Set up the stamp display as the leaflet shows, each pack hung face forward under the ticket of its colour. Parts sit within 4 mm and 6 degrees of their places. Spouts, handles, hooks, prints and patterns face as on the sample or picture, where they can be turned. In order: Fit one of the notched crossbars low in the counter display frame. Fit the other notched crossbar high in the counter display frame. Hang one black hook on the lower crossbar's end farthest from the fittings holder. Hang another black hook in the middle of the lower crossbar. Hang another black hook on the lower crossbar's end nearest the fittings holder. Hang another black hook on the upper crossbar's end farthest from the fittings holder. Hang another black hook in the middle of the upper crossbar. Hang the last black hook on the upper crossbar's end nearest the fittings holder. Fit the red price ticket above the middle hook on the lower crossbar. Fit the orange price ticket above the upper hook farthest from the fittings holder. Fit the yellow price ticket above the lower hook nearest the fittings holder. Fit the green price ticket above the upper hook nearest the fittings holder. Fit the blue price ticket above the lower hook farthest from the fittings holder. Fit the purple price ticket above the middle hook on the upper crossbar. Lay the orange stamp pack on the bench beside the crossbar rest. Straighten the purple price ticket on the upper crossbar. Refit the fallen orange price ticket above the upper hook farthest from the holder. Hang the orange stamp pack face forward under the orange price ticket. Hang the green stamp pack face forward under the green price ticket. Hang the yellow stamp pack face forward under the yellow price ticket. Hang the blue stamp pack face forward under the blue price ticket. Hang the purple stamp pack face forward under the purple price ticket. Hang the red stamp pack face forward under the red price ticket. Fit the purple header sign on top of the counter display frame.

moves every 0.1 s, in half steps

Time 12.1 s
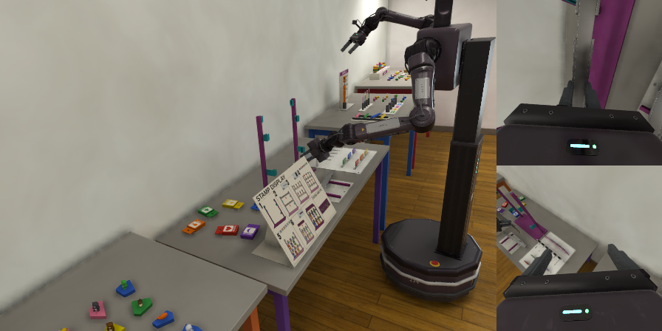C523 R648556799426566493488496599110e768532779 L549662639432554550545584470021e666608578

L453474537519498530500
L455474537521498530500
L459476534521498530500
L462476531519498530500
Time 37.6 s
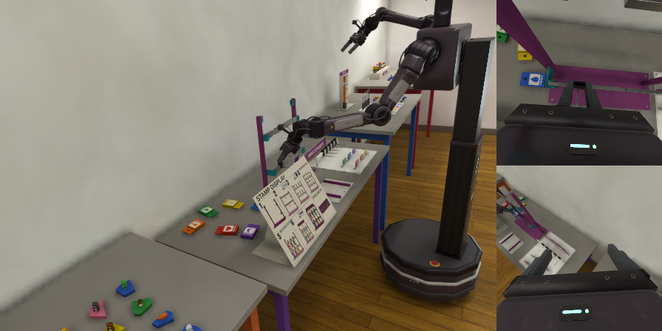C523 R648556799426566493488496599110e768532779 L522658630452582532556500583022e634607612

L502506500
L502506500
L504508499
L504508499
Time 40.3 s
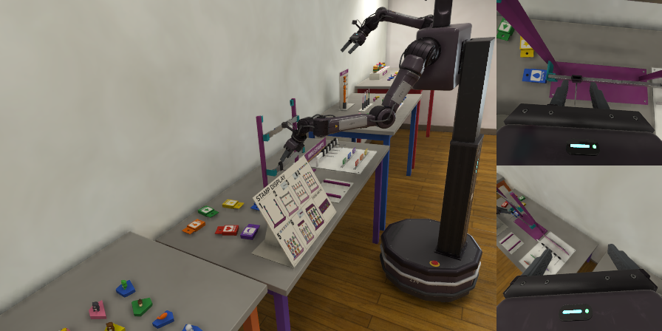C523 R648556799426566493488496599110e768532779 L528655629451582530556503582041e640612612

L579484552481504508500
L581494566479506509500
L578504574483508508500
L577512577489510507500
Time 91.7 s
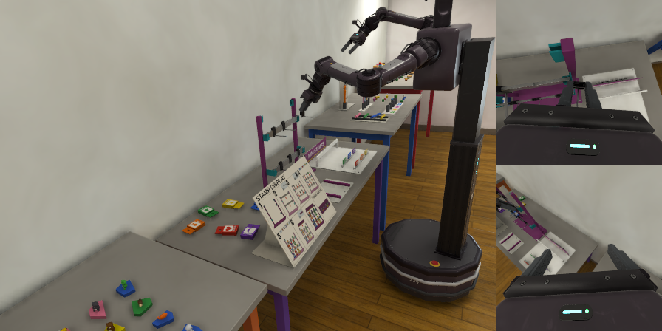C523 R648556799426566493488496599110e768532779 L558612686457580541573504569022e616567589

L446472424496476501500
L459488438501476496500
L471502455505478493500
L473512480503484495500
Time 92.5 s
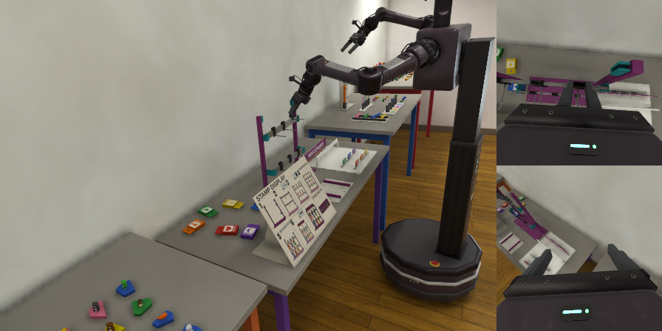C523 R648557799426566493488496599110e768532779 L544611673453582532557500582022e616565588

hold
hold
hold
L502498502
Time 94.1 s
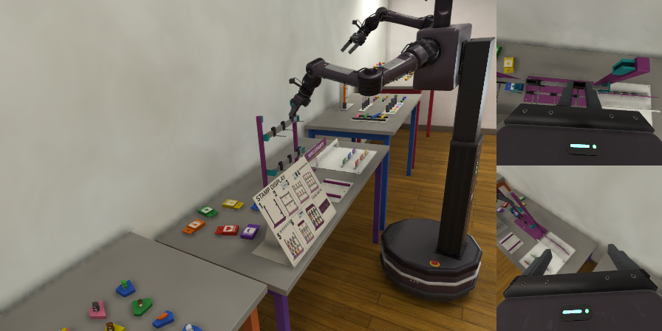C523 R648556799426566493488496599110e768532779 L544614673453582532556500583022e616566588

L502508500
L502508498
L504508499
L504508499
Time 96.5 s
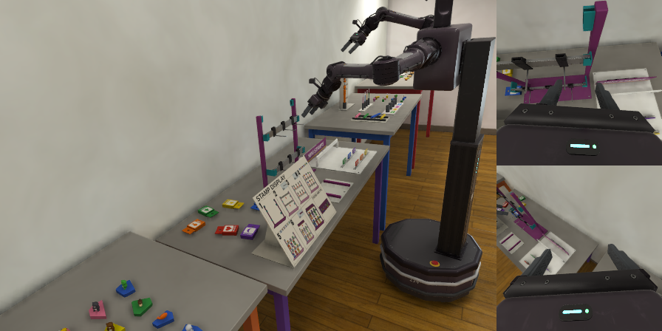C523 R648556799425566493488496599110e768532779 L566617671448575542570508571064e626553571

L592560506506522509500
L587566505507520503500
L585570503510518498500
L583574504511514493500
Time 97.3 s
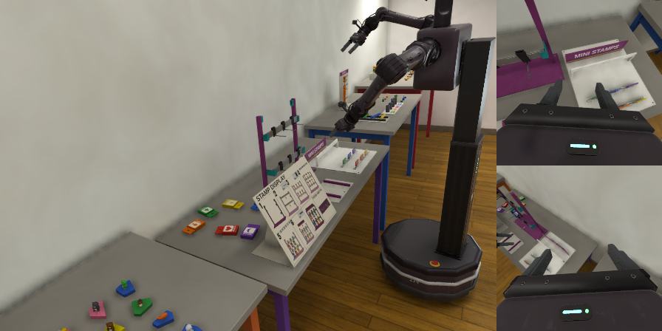C523 R648556799426566493488496599110e768532779 L602649673461570560583499556064e628555569

L575578504506492499500
L571578504504486501500
L571578506505480503500e518610527
L569578507503476505500e532620534
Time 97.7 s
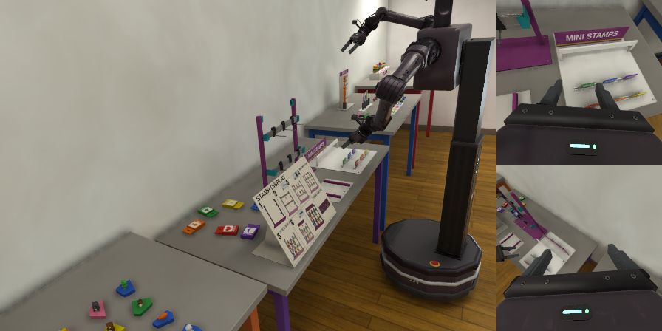C523 R648556799426566493488496599110e768532779 L618667674455568558577496564064e631576573

L565578506501474506500
L561578505499472506500
L551572509499472506500
L536564512501476506500
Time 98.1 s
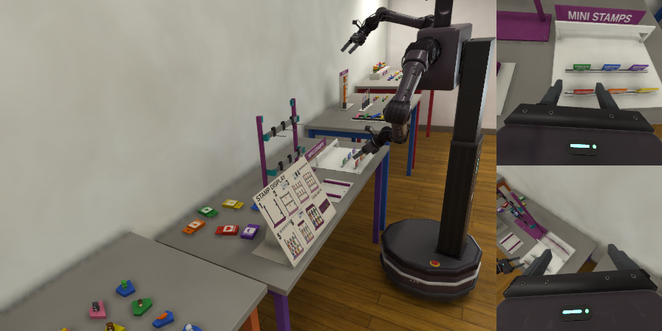C523 R648556799426566493488496599110e768532779 L631684676442566548563499578064e644601583

L515554513501484504500
L491542516500492502500
L479532517
L484518510
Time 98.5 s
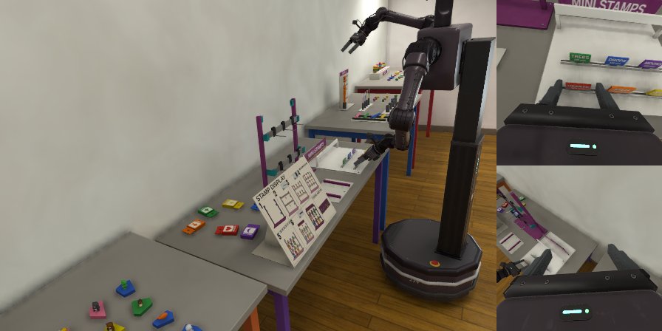C523 R648556799425566493488496599110e768532779 L631694680437564543556500583064e651610590

hold
L500498498
hold
hold
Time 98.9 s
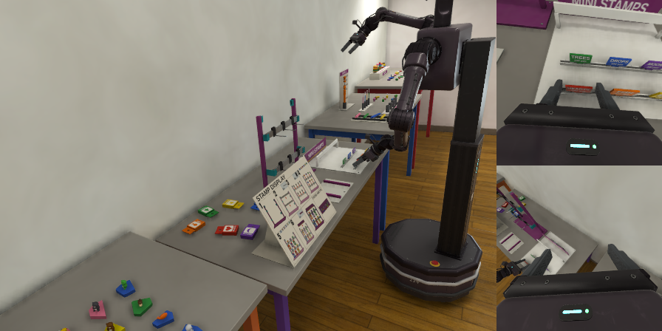C523 R648556799425566493488496599110e768532779 L630695680437564543556500583064e650610590

hold
hold
L500500498
hold
hold
L500498498500500500483
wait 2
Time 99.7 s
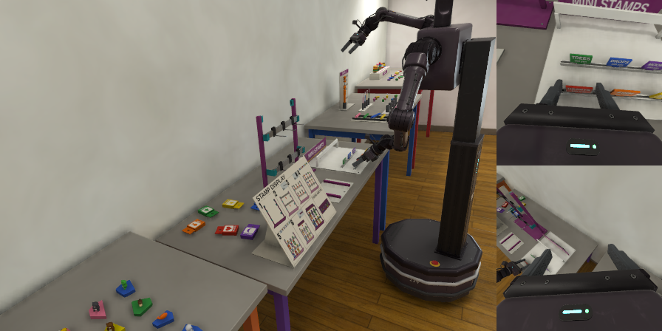C523 R648556799425566493488496599110e768532779 L630695680437564543556500583064e650610590

hold
hold
hold
hold
hold
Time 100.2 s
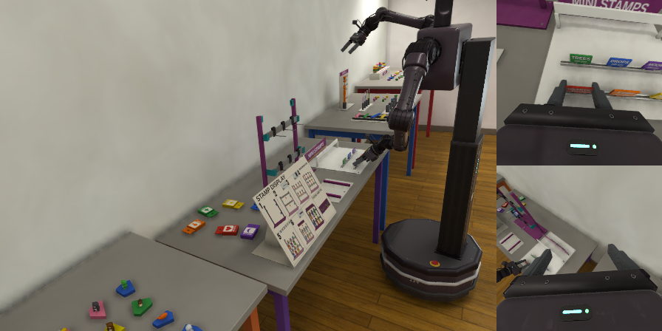C523 R648556799425566493488496599110e768532779 L629695680437564543556500583048e650610590

L502472498e487492497
L499444496500498500500e479482488
L481440490496494499500
L463446482491488498500
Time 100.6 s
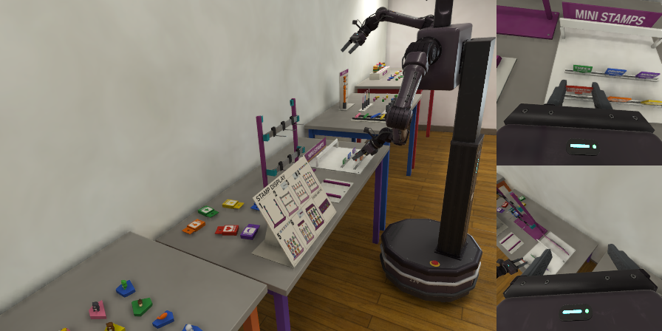C523 R648556799425566493488496599110e768532779 L627684679436566540554502584048e647607588

L441448475487480497500
L425450466482476494500
L415452462480474494500
L413454458481476496500
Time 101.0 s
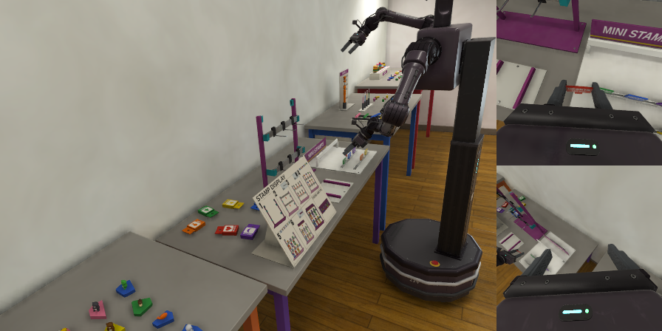C523 R648556799426566493488496599110e768532779 L610674672434572519538512592048e641601585

L413454458485480497500
L413454458487482499500
L413456460490488502500
L412458463493496506500
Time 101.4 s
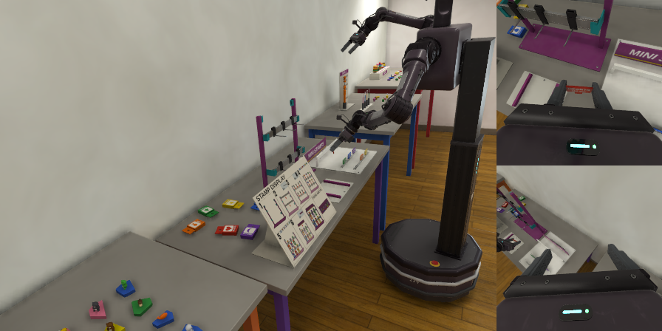C523 R648556799426566493488496599110e768532779 L590664663432573505528520594048e641596579

L410460463498504509500
L408462464503510512500
L406464464507514511500e522486472
L404466465510518510500e511480475
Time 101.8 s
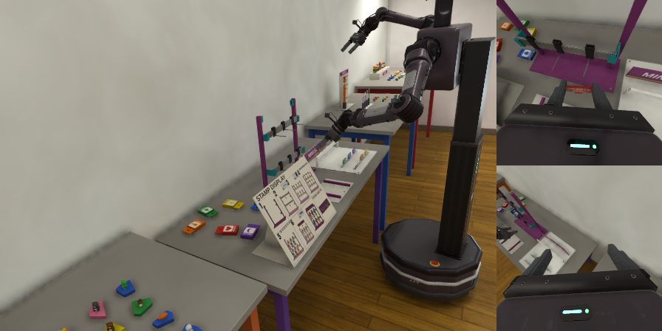C523 R648556799425566493488496599110e768532779 L572657657428569510533521592048e648593572

L404474466514520507500e502478481
L407480468517522504500e493480489
L407486472520524499500e483484498
L408492476521524495500e472490511
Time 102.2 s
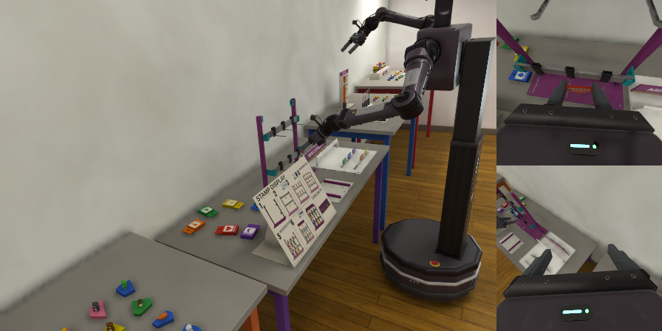C523 R648556799426566493488496599110e768532779 L548653649431564533549508587048e646589568

L417492488519518494500
L431494503514512497500
L452502515506506499500
L471508517
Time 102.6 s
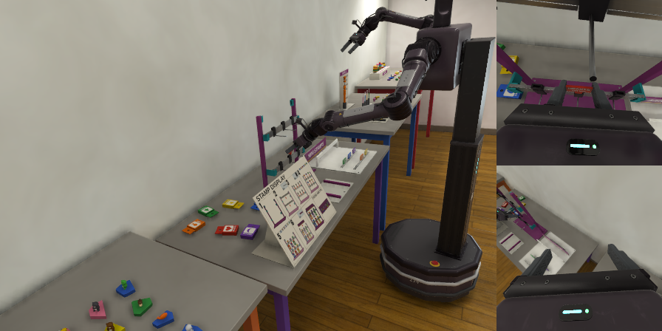C523 R648556799426566493488496599110e768532779 L534654650435563544556500583048e640590575

L488506511
hold
hold
L504498499
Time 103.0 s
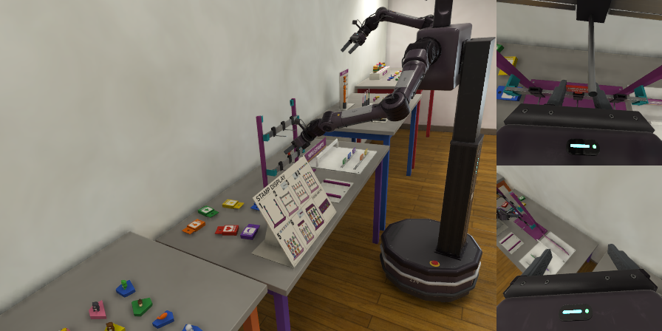C523 R648556799426566493488496599110e768532779 L533654651435563544556500583048e638591577

hold
hold
hold
hold
L504496499
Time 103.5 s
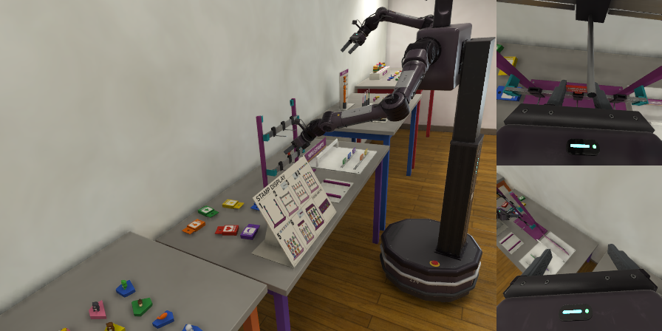C523 R648556799426566493488496599110e768532779 L533654651435563544556500583048e638592577

hold
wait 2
L504500501
L504502501500502502500
L504504499
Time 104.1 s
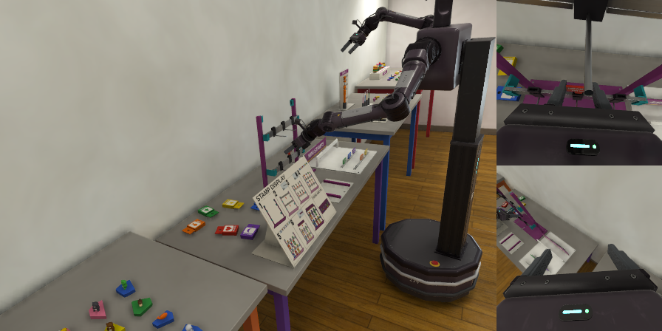C523 R648556799426566493488496599110e768532779 L533655651435562544556501583048e639592577

L502506500
L502504500
hold
hold
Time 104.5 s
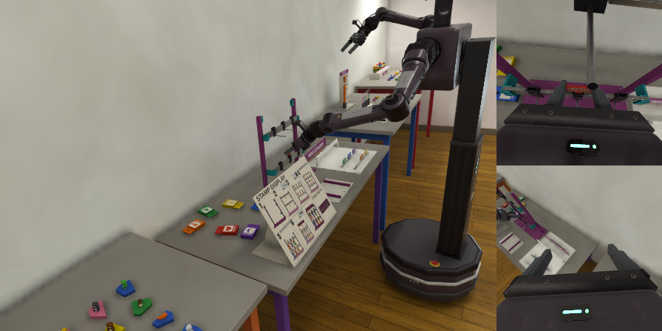C523 R648556799426566493488496599110e768532779 L533656651435562544557500582048e639592578

hold
hold
hold
L503496497
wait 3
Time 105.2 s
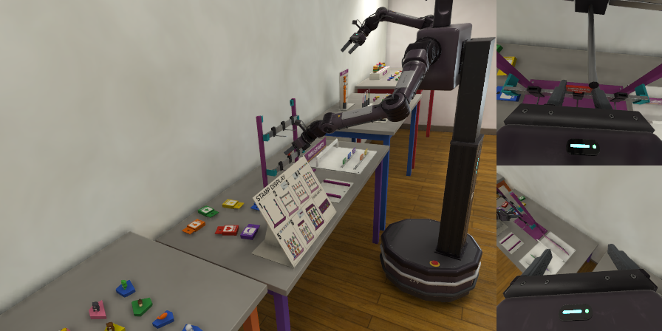C523 R648556799426566493488496599110e768532779 L534656651435562544557501582048e639592577

L502502500502498502500
L502506500503498503500
L504506499503500503500
L502504500503500503500
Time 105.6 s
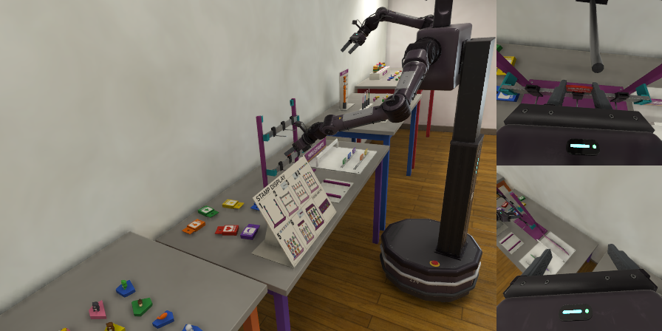C523 R648556799426566493488496599110e768532779 L534657651434560545556500583048e640593578

hold
hold
L502498502
hold
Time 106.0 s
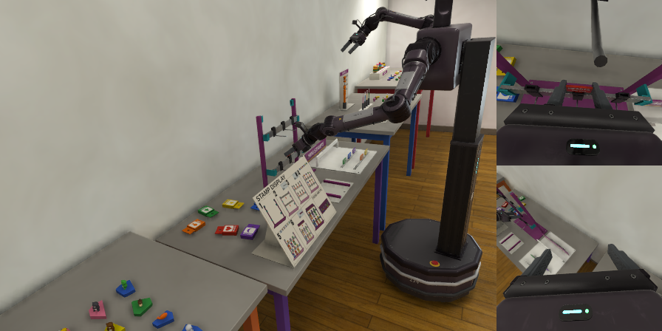C523 R648556799426566493488496599110e768532779 L533657651433559545556500583048e640594578

L502498500500500500516
hold
hold
hold
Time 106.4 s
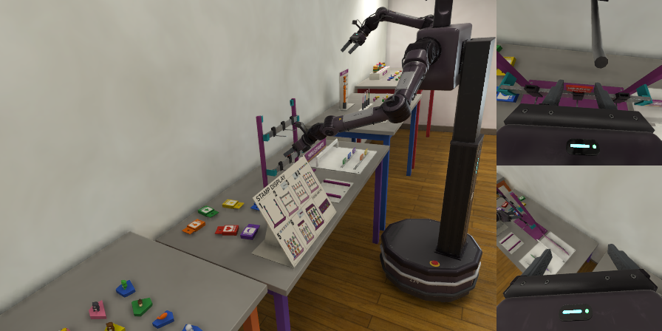C523 R648556799426566493488496599110e768532779 L533658651433559545556500583064e640594578

hold
hold
hold
hold
L529490483
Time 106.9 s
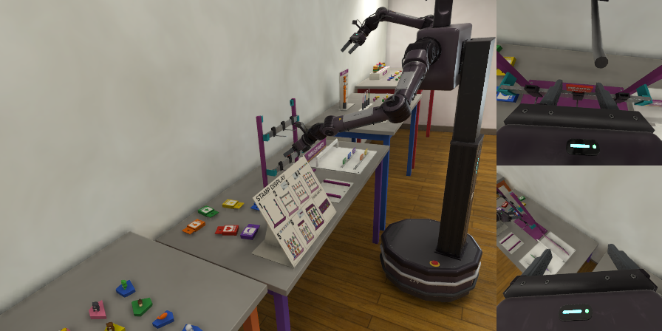C523 R648556799426566493488496599110e768532779 L534657651433559545556500583064e640594578

L559486470500502502500
L584494481503504503500
L597506501505506503500
L601516518507508505500
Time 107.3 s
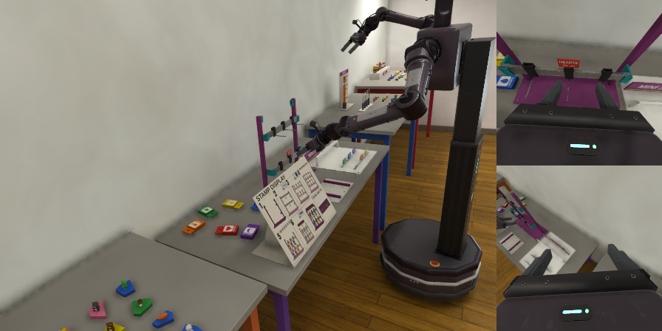C523 R648556799425566493488496599110e768532779 L550657648434558548558499581064e649589567

L601524530509508504500e545508483
L601526537509506504500
L599526537509504504500
L597526537511502502500
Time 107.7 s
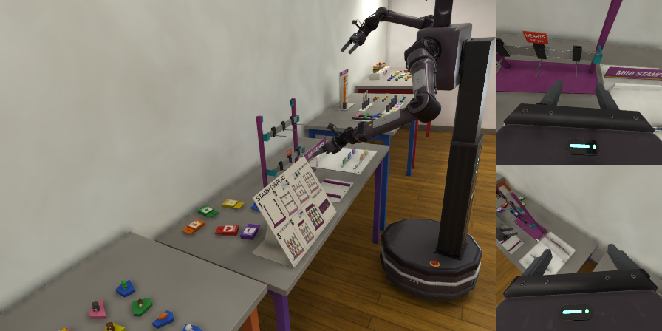C523 R648556799426566493488496599110e768531779 L574663656435552555562495578064e660592564

L597526537511498502500
L595526538512492499500
L594526542514486497500
L592528545513484495500e565546534
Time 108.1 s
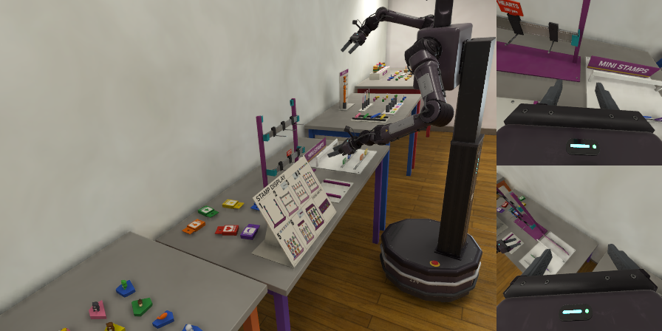C523 R648556799426566493488496599110e768531779 L592669664432548555557488581064e675600568

L592528543511482495500e565544541
L590528543507484494500
L590528545503488495500
L591530547497494495500
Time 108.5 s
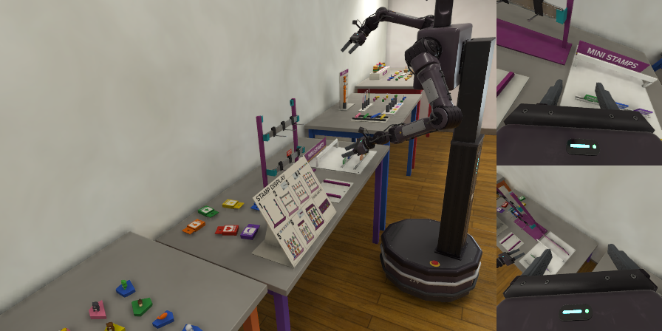C523 R648556799426566493488496599110e768532779 L615676676427548549546481587064e689609577

L591532547490500494500
L591532547485506495500
L591534547481510496500
L587534548478512495500
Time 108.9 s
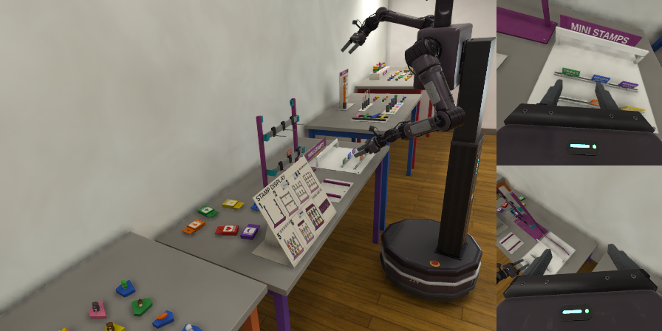C523 R648556799425566493488496599110e768532779 L635683687432557546550491586064e698613587

L578536546478512495500
L555538543483512496500
L529538537487508497500
L500534529
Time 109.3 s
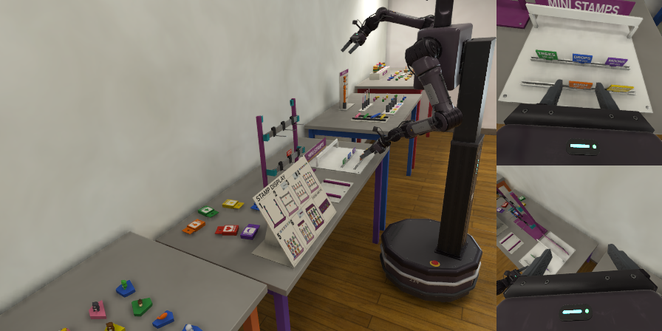C523 R648556799425566493488496599110e768532779 L645692696436564543556500583064e702617597

L482528520498502498500
L483516508
hold
hold
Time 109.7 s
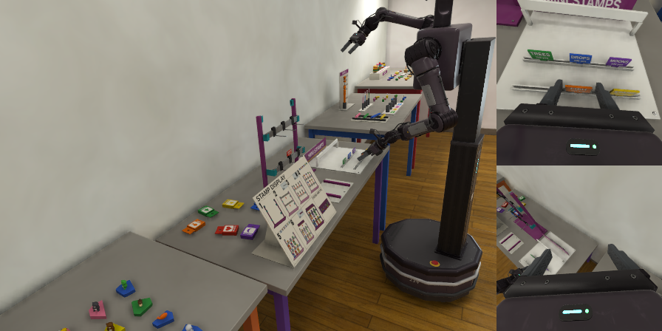C523 R648557799426566493488496599110e768532779 L642695698437565543556500583064e700619601

L502498498
hold
hold
L498500498
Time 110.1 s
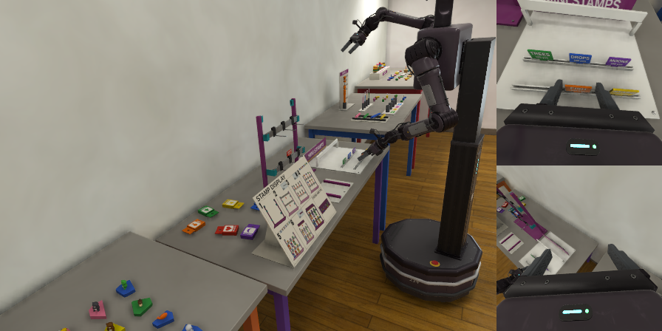C523 R648556799425566493488496599110e768532779 L642695698437565543556500583064e700619601

L497502497
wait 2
L500498498
hold
L500498498500500500483
hold
